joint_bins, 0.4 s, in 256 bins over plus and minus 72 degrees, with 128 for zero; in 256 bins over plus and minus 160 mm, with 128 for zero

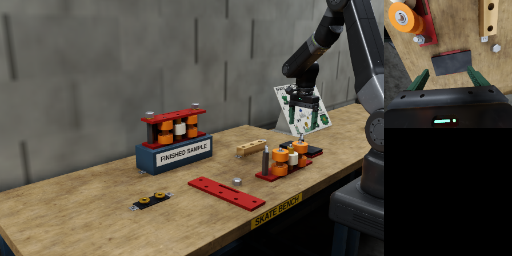R joints 23 39 87 0 54 -107, 494 -251 129, 0 1 -100, 99 -11 0, 96. Torso joints 510. Base. Camera -263 1031 504, 72 -64 -26, -67 -74 -1

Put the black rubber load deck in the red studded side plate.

138 143 116 128 124 110 223 128 128 128 128
